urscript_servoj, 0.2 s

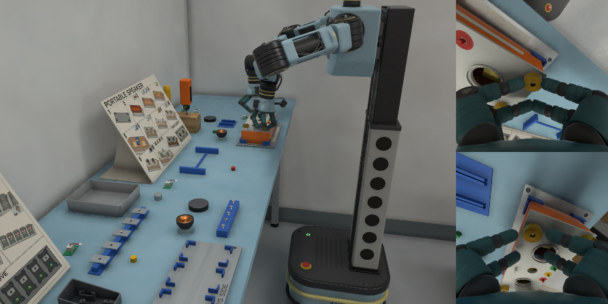R joints 69 37 -94 104 75 -72 -134, 410 -85 66, -5 12 -99, -93 -37 0, 34, tips 19 -25 110, 19 25 109, -19 25 109, -19 -25 109. L joints 78 40 -111 123 -122 76 -147, 352 127 63, 12 8 -99, -55 84 0, 18, tips 19 18 108, 19 -16 108, -19 -5 107, -19 6 107. Torso joints 756. Base. Camera 149 1610 597, 20 -90 -39, -98 -22 -1
servoj([1.2084, 0.6470, -1.6485, 1.8086, 1.3048, -1.2604, -2.3382]) # right
rq_move(177) # right
set_thumb([0.019, -0.025, 0.110]) # right
set_index([0.019, 0.025, 0.109]) # right
set_middle([-0.019, 0.025, 0.109]) # right
set_ring([-0.019, -0.025, 0.109]) # right
servoj([1.3612, 0.7067, -1.9335, 2.1472, -2.1218, 1.3329, -2.5620]) # left
rq_move(213) # left
set_thumb([0.019, 0.018, 0.108]) # left
set_index([0.019, -0.016, 0.108]) # left
set_middle([-0.019, -0.005, 0.107]) # left
set_ring([-0.019, 0.006, 0.107]) # left
set_torso([0.756])
set_base([0.000, 0.000, 0.0000])

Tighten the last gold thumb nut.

servoj([1.2187, 0.6383, -1.6625, 1.7930, 1.3405, -1.2732, -2.6060]) # right
set_thumb([0.019, -0.025, 0.109]) # right
set_index([0.019, 0.026, 0.109]) # right
set_ring([-0.019, -0.024, 0.109]) # right
servoj([1.3657, 0.7070, -1.9366, 2.1495, -2.1216, 1.3276, -2.5945]) # left
rq_move(246) # left
set_thumb([0.019, 0.012, 0.106]) # left
set_index([0.019, -0.006, 0.102]) # left
set_middle([-0.019, 0.003, 0.101]) # left
set_ring([-0.019, -0.003, 0.101]) # left
set_base([0.000, 0.000, 0.0001])
